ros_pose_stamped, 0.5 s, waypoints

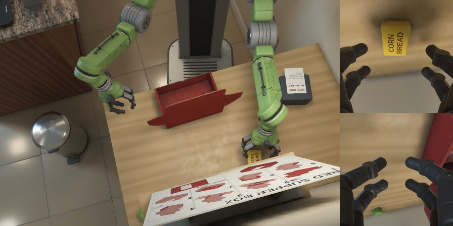R 530 -322 132, 21 34 -92, -36 90 25, 25, tips 18 -21 147, 18 20 146, -18 21 147, -18 -21 146. L 711 198 96, 35 0 -94, 1 100 0, 80, tips 19 48 146, 18 -48 147, -18 -48 147, -18 48 147. Base. Camera 903 -55 1253, -29 -8 -95, -1 100 -8
right_pose: {position: {x: 0.5299, y: -0.3216, z: 0.1321}, orientation: {x: -0.164, y: 0.966, z: 0.151, w: 0.134}}
right_gripper: {position: 0.0250}
right_thumb: {thumb_x: 0.0185, thumb_y: -0.0207, thumb_z: 0.1467}
right_index: {index_x: 0.0184, index_y: 0.0203, index_z: 0.1461}
right_middle: {middle_x: -0.0184, middle_y: 0.0210, middle_z: 0.1468}
right_ring: {ring_x: -0.0184, ring_y: -0.0210, ring_z: 0.1464}
left_pose: {position: {x: 0.7113, y: 0.1980, z: 0.0956}, orientation: {x: 0.004, y: 0.984, z: 0.000, w: 0.175}}
left_gripper: {position: 0.0796}
left_thumb: {thumb_x: 0.0186, thumb_y: 0.0478, thumb_z: 0.1465}
left_index: {index_x: 0.0184, index_y: -0.0478, index_z: 0.1468}
left_middle: {middle_x: -0.0184, middle_y: -0.0479, middle_z: 0.1467}
left_ring: {ring_x: -0.0184, ring_y: 0.0478, ring_z: 0.1469}
base: {forward: 0.0000, left: 0.0000, turn_left: 0.000}

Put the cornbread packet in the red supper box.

right_pose: {position: {x: 0.5314, y: -0.3217, z: 0.1312}, orientation: {x: -0.164, y: 0.966, z: 0.151, w: 0.133}}
right_gripper: {position: 0.0247}
right_index: {index_x: 0.0184, index_y: 0.0202, index_z: 0.1455}
right_middle: {middle_x: -0.0184, middle_y: 0.0209, middle_z: 0.1468}
right_ring: {ring_x: -0.0184, ring_y: -0.0204, ring_z: 0.1465}
left_pose: {position: {x: 0.7363, y: 0.1954, z: 0.0292}, orientation: {x: 0.008, y: 0.985, z: -0.001, w: 0.174}}
left_gripper: {position: 0.0691}
left_thumb: {thumb_x: 0.0186, thumb_y: 0.0415, thumb_z: 0.1465}
left_index: {index_x: 0.0184, index_y: -0.0413, index_z: 0.1468}
left_middle: {middle_x: -0.0184, middle_y: -0.0399, middle_z: 0.1467}
left_ring: {ring_x: -0.0184, ring_y: 0.0413, ring_z: 0.1469}
base: {forward: 0.0000, left: -0.0002, turn_left: 0.000}
